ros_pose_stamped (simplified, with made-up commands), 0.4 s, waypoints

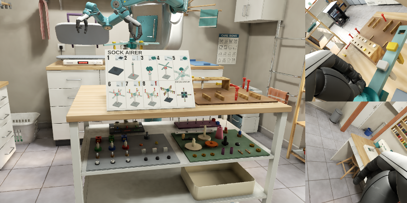R 377 -420 1235, 5 0 -100, 100 0 5, 27, tips 15 18 124, 15 76 125, 6 44 75. L 430 163 1194, 0 0 -100, 64 -77 0, 0, tips 19 -53 119, 24 -58 126, 6 -53 121. Base. Camera 1550 1126 1208, -78 -57 -27, -59 80 2
right_pose: {position: {x: 0.3768, y: -0.4198, z: 1.2353}, orientation: {x: 0.705, y: 0.708, z: 0.019, w: 0.020}}
right_gripper: {position: 0.0273}
right_thumb: {thumb_x: 0.0153, thumb_y: 0.0175, thumb_z: 0.1243}
right_index: {index_x: 0.0152, index_y: 0.0761, index_z: 0.1252}
right_middle: {middle_x: 0.0063, middle_y: 0.0436, middle_z: 0.0746}
left_pose: {position: {x: 0.4301, y: 0.1631, z: 1.1944}, orientation: {x: -0.940, y: -0.340, z: -0.001, w: 0.001}}
left_gripper: {position: 0.0000}
left_thumb: {thumb_x: 0.0194, thumb_y: -0.0534, thumb_z: 0.1187}
left_index: {index_x: 0.0236, index_y: -0.0583, index_z: 0.1263}
left_middle: {middle_x: 0.0060, middle_y: -0.0530, middle_z: 0.1208}
base: {forward: 0.0000, left: 0.0000, turn_left: 0.000}

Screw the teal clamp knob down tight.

right_pose: {position: {x: 0.3770, y: -0.4208, z: 1.2346}, orientation: {x: 0.705, y: 0.708, z: 0.019, w: 0.019}}
right_gripper: {position: 0.0269}
right_thumb: {thumb_x: 0.0154, thumb_y: 0.0183, thumb_z: 0.1243}
right_index: {index_x: 0.0154, index_y: 0.0767, index_z: 0.1248}
right_middle: {middle_x: 0.0063, middle_y: 0.0436, middle_z: 0.0748}
left_pose: {position: {x: 0.4299, y: 0.1597, z: 1.1937}, orientation: {x: -0.940, y: -0.341, z: 0.000, w: 0.000}}
left_gripper: {position: 0.0192}
left_thumb: {thumb_x: 0.0161, thumb_y: -0.0287, thumb_z: 0.1239}
left_index: {index_x: 0.0237, index_y: -0.0689, index_z: 0.1266}
left_middle: {middle_x: 0.0061, middle_y: -0.0703, middle_z: 0.1253}
base: {forward: -0.0007, left: -0.0004, turn_left: 0.000}
